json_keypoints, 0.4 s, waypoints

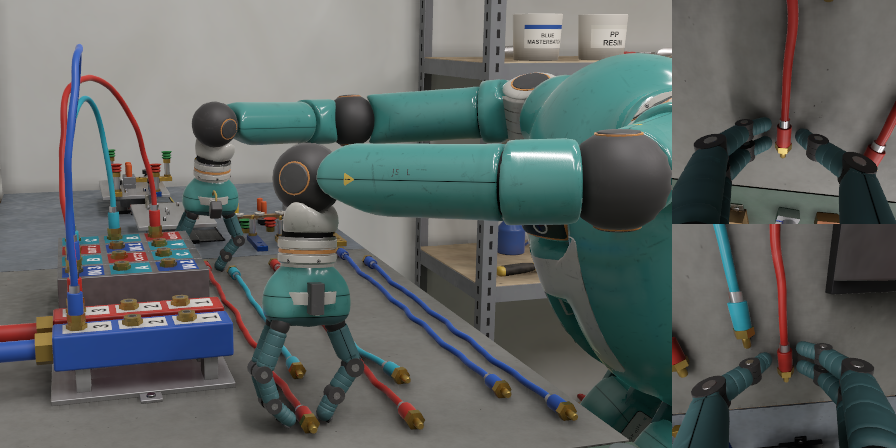R 635 -234 18, 8 -13 -99, 99 14 6, 26, tips 0 -22 145, 12 21 146, -12 21 147. L 551 395 17, 4 15 -99, -99 -13 -6, 25, tips 0 21 144, 12 -22 146, -12 -21 146. Base. Camera 661 1282 395, -15 -97 -20, -99 16 0
{"right": {"points": [625.8, -218.0, 136.7, 612.2, -237.3, 16.8, 657.6, -231.0, 19.4], "thumb": [0.0, -21.7, 145.0], "index": [11.5, 21.3, 146.4], "middle": [-11.5, 21.3, 146.6]}, "left": {"points": [546.0, 376.4, 136.0, 528.5, 392.0, 16.2, 573.0, 397.7, 18.8], "thumb": [0.0, 21.0, 144.4], "index": [11.5, -21.6, 146.5], "middle": [-11.5, -20.5, 146.2]}, "base": [0.0, 0.0, 0.000]}

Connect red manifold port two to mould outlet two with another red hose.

{"right": {"points": [627.4, -217.1, 132.9, 618.1, -235.8, 13.3, 654.5, -230.8, 15.4], "thumb": [0.0, -17.7, 145.0], "index": [11.5, 15.8, 146.4], "middle": [-11.5, 16.3, 146.6]}, "left": {"points": [547.0, 376.4, 127.5, 532.6, 392.5, 8.0, 570.1, 397.3, 10.1], "thumb": [0.0, 18.0, 145.5], "index": [11.5, -16.5, 146.4], "middle": [-11.5, -16.5, 146.2]}, "base": [0.1, -0.1, 0.000]}
